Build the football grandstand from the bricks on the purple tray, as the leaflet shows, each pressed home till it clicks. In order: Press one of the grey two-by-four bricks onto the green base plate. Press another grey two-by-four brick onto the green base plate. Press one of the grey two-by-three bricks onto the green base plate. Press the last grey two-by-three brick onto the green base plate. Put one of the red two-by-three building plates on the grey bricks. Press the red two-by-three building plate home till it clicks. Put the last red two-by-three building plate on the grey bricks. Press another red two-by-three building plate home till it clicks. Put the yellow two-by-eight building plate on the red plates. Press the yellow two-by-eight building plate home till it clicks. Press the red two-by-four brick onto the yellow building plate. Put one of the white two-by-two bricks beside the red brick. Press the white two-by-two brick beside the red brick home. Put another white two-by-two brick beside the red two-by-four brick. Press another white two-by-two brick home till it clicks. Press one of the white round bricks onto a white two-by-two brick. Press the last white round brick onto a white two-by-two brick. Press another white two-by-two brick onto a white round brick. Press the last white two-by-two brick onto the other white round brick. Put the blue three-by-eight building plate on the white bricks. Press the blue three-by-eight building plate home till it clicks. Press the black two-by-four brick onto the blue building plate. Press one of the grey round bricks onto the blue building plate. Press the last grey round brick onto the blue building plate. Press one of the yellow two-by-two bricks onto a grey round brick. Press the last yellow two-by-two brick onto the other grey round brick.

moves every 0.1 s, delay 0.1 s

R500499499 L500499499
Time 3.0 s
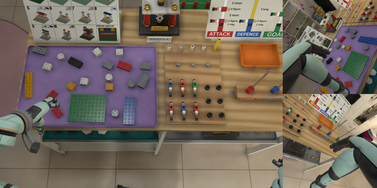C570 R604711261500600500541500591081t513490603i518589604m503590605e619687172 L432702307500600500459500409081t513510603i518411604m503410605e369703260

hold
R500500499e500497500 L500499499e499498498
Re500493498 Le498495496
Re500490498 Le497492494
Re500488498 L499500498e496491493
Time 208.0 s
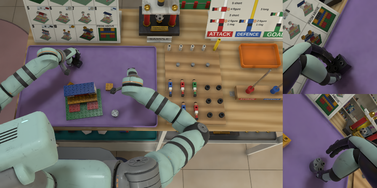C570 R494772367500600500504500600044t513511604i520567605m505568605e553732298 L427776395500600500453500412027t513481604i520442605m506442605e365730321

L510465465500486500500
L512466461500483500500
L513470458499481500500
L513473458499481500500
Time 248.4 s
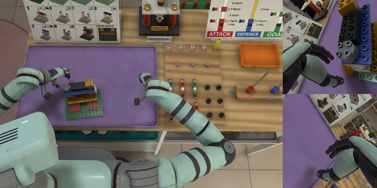C570 R509755354500600500472500596040t513513604i520565605m505565605e569720281 L417765364500600500439500421044t513489605i520433606m505432606e349740303

L448489493500493500500
L447491493500493501500e469488474
L447491494500493500500e472488473
L447492494500492500500
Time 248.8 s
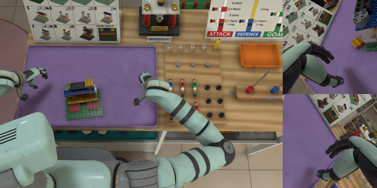C570 R509755354500600500472500596040t513513604i520565605m505565605e569720281 L395760362500600500448500415044t513489605i520433606m505432606e334735292

L447493493500492501500
L447493493500493501500
L448494494500493500500e482484472
L448494494500492500500e486486473
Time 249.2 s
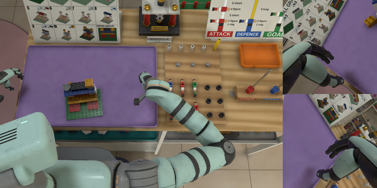C570 R509755354500600500472500596040t513513604i520565605m505565605e569720281 L371757359500600500458501409044t513489605i520433606m505432606e322727279

L450494493500492501500e488486476
L455495494500494501500e490488480
L467496496500495500500
L480497497
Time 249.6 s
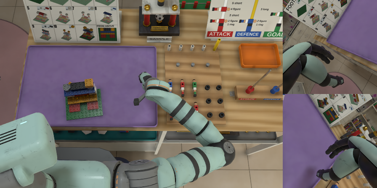C570 R509755354500600500472500596040t513513604i520565605m505565605e569720281 L350756357501600501467501405044t513489605i520433606m505432606e317721268

L491498498500499501500
hold
L500499499
hold
hold
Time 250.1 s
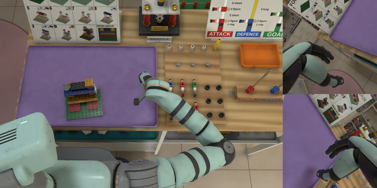C570 R509755354500600500472500596040t513513604i520565605m505565605e569720281 L346755357500600501469501405044t513489605i520433606m505432606e316720265

R506498499
R515499499
R528499499
R539498499
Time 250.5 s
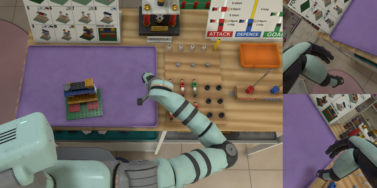C570 R513755354500600500472500596040t513513604i520565605m505565605e571718279 L346755357500600501469501405044t513489605i520433606m505432606e316720265

R547498499
R549499498e511481475
R547499499
R542499499
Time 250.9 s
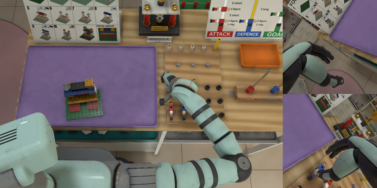C570 R531755354500600500472500596040t513513604i520565605m505565605e576709269 L346755357500600501469501405044t513489605i520433606m505432606e316720265

R531499499
R519499499
R508499499
R502498499
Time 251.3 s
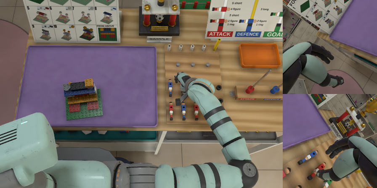C570 R546755354500600500472500596040t513513604i520565605m505565605e578704263 L346755357500600501469501405044t513489605i520433606m505432606e316720265

hold
hold
L507500501500501500500t500501500i500499500m500499500
L515502503500502500500
L527504505500505500500
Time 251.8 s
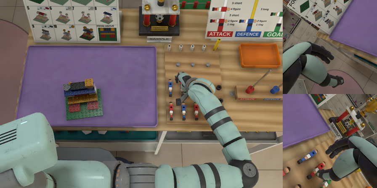C570 R546755354500600500472500596040t513513604i520565605m505565605e578704263 L347756357500600500469500405044t513489605i520432606m505432606e316720266

L539507508500507500500e511515521
L546509510500508500500e516520526
L548510510500509500500e518520527
L549510510500509499500e520519528
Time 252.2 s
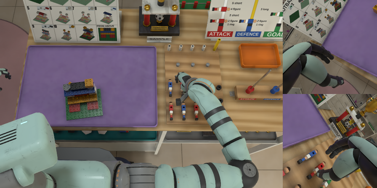C570 R546755354500600500472500596040t513513604i520565605m505565605e578704263 L363759361500600500460500408045t513489605i520432606m505432605e320726275

L549509511501509499500e523518528
L549509510501510500500e526517528
L549509510500510500500
L549510510500509499500
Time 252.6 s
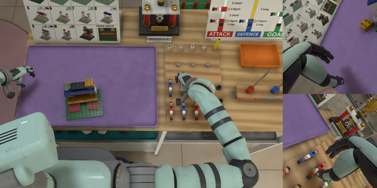C570 R546755354500600500472500596040t513513604i520565605m505565605e578703263 L385765366500600500447500415045t513490605i520432606m505432605e331734288

L549510510501509499500
L546509510501508500500
L541508509500507500500
L530506506500506499500
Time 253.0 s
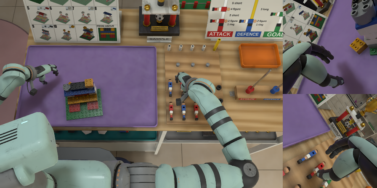C570 R546755354500600500472500596040t513513604i520565605m505565605e578703263 L407770371499600500436500423045t513490605i520432606m505432605e344739300

L518503503500504499500
L507500501
hold
R499498499 L499499499
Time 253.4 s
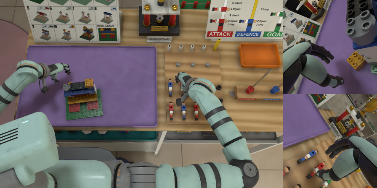C570 R546755354500600500472500596040t513513604i520565605m505565605e578703263 L417772373500600499431499428045t513490605i520432606m505432605e351740304

hold
L500499498
L503502495499500498500
L507506490498500497500
L512510485496500495500e507511491
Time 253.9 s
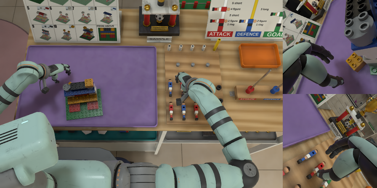C570 R546755354500600500472500596040t513513604i520565605m505565605e578703263 L417772373500600499431500427045t513490605i520432606m505432605e351741304

L514512482495500494500
L511510486497500496500
L506507492498500498500t500498500i500503500m500503500
L502504497t500496500i500505500m500505500
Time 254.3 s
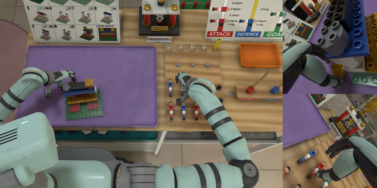C570 R546755354500600500472500596040t513513604i520565605m505565605e578703263 L423778366508599493431500427045t513490605i520432606m505432605e353745300

L500502499m500505500
L499501499t500495500i500506500m500505500
Lt500495500i500506500m500505500
Lt500495500i500506500m500505500
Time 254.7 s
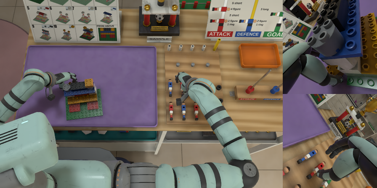C570 R546755354500600500472500596040t513513604i520565605m505565605e578703263 L424780365508599492431500427036t513486605i520437606m505437605e354746299

Lt500494500i500506500m500505500
Lt500499500i500501500m500506500
Lt500496499i500502499m500501499
Lt501489497i499505498m500503498
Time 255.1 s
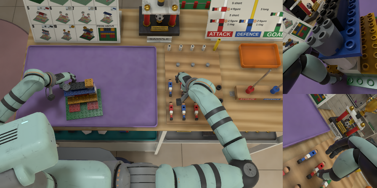C570 R546755354500600500472500596040t513513604i520565605m505565605e578703263 L424780365508599492431500427029t513483605i520441606m505442606e354746299

Lt501482495i499508498m500506497
L499498499t502479494i499510497m500509497
L497494501t502481495i499511498
L496487504
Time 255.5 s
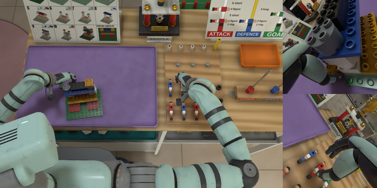C570 R546755354500600500472500596040t513513604i520565605m505565605e578703263 L424780365508599492431500427027t513481604i520441605m505442605e354746299

L496476506
L497466506
L498464504500498499500
L498466502500496499500
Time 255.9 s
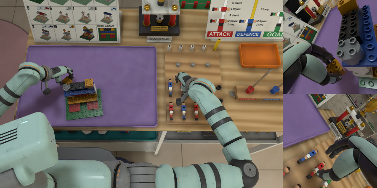C570 R546755354500600500472500596040t513513604i520565605m505565605e578703263 L423770368508599492431500427026t513481604i520442606m506442605e352741304

L499471500500491500500
L499476498500486500500
L500480497500484500500
L501482496500483500500e505500504
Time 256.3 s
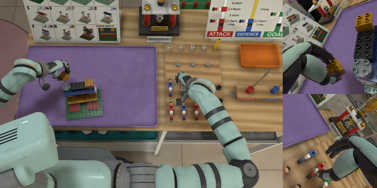C570 R546755354500600500472500596040t513513604i520565605m505565605e578703263 L422756368510599494445501417026t513481604i520442606m506442605e350737307

L501483495500483500500e507501504
L501484495500483500500
L501486493499483500500
L501487491499483500500
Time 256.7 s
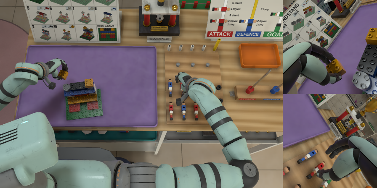C570 R546755354500600500472500596040t513513604i520565605m505565605e578703263 L423750366512599497469501405026t513481604i520442606m506442605e353737309

L502489489500483500500
L503492488500483500500
L503495485500483500500
L503498483500484500500
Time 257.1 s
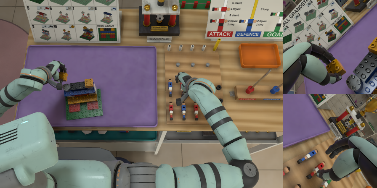C570 R546755354500600500472500596040t513513604i520565605m505565605e578703263 L425746362513599500495500400026t513481604i520442606m506442605e356737312

L503504483500487500500
L502509484500490500500
L501509489
L500508495500498500500
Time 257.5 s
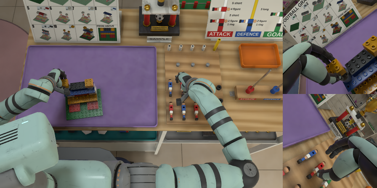C570 R546755354500600500472500596040t513513604i520565605m505565605e578703263 L426748356513599502512501401026t513481604i520442606m506442605e361741310

L499505498
hold
hold
hold
L500500499
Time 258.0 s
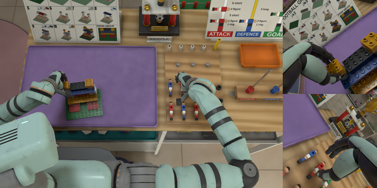C570 R546755354500600500472500596040t513513604i520565605m505565605e578703263 L426751354512599503514501401026t513481604i520442606m506442605e361742308

L500502500500501499500
L500502500
L499501499
L499501499501500499500t503481495i498511497
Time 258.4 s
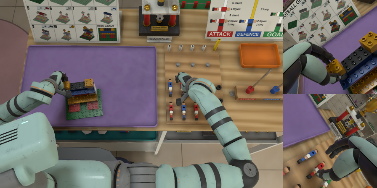C570 R546755354500600500472500596040t513513604i520565605m505565605e578703263 L427752355513599502513501401026t512481604i520442606m506442605e361742308

L499502499
L499502499500500500500
hold
hold
L499503499t504473491i498515495m499512495
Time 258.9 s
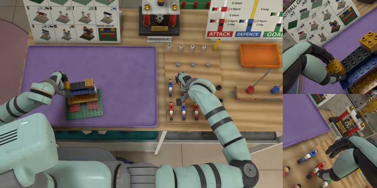C570 R546755354500600500472500596040t513513604i520565605m505565605e578704263 L427752355514599503513501401026t513481604i520442606m506442605e360742308

L499504499t505467487i498518494m499515494
L499505499
L499506499
L499505499
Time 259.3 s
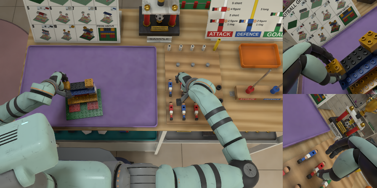C570 R546755354500600500472500596040t513513604i520565605m505565605e578704263 L427753355514599503513501401025t513481604i520443605m505443605e360742307

hold
hold
L499501499
L499498499t503474491i498513496m499511496
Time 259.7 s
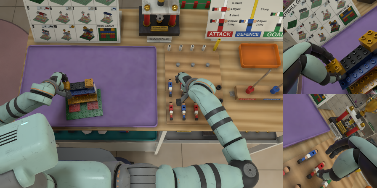C570 R546755354500600500472500596040t513513604i520565605m505565605e578704263 L427753355514599503513501401025t513480605i520443605m506443605e360742307

L499498499t501491498i499505499m500504499
L499498499t500501500i500499500m500499500
Lt500501500i500499500
Lt500501500i500498500m500498500
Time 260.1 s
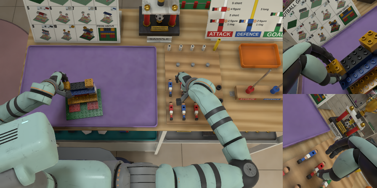C570 R546755354500600500472500596040t513513604i520565605m505565605e578704263 L427753355514599503513501401028t513482605i520442606m506442605e360743307

L499497499t500501500i500498500m500498500
Lt500505500i500495500m500494500
L499496499t500506500i500495500m500494500
L499494499t500503500m500496500
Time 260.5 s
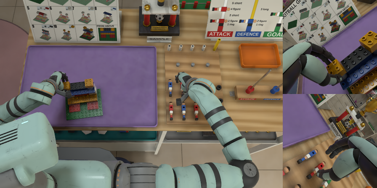C570 R546755354500600500472500596040t513513604i520565605m505565605e578703263 L427752355514599503513501401036t513486605i520438606m506437605e360743308

L499489499m500499500
L499486499t500499500
L500490499
Lt500499500
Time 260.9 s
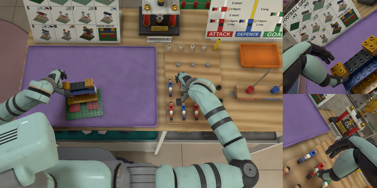C570 R546755354500600500472500596040t513513604i520565605m505565605e578703263 L426748355514599503513501401040t513488605i520435606m506435605e362742309

hold
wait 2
L495495499500501500500t500502500i500497500m500497500
L489492499500503501500t500508500i500492500m500492500
L478495499500507502500t500510500i500490500m500490500
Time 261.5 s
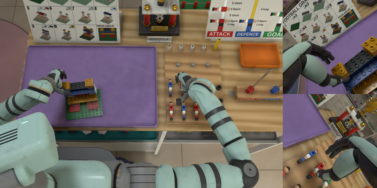C570 R546755354500600500472500596040t513513604i520565605m505565605e578703263 L426747355514599503513501401039t513487605i520435606m506435605e362742309

L465500500500510503500
L457504500500512504500
L454508501500514504500
L453510501500514504500
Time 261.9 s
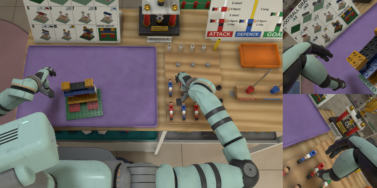C570 R546755354500600500472500596040t513513604i520565605m505565605e578703263 L412747355509600501498501400059t512496605i520425606m506425605e347738304

L454511500500513504500
L457512500500513504500e472492467
L462511501501511504500
L473507500501508503500
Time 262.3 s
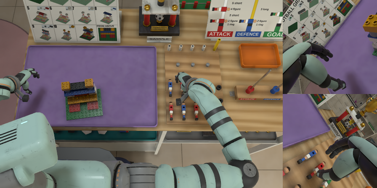C570 R546755354500600500472500596040t513513604i520565605m505565605e578703263 L392753356503600499477500403060t513497605i520425606m506425605e331734289

L483504499500505502500
L492502500500502501500
hold
L500499499
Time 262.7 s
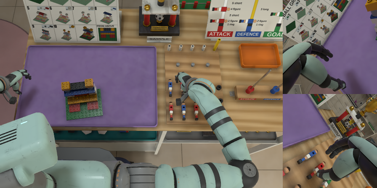C570 R546755354500600500472500596040t513513604i520565605m505565605e578704263 L383755356500600500469500405060t513497605i520425606m506425605e326731283

hold
hold
hold
hold
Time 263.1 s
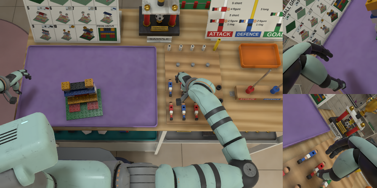C570 R546755354500600500472500596040t513513604i520565605m505565605e578704263 L383755356500600500469500405060t513497605i520425606m506425605e326731283

hold
hold
hold
hold
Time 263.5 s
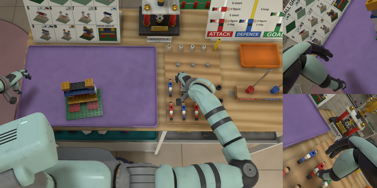C570 R546755354500600500472500596040t513513604i520565605m505565605e578703263 L383755356500600500469500405060t513497605i520425606m506425605e326731283

done
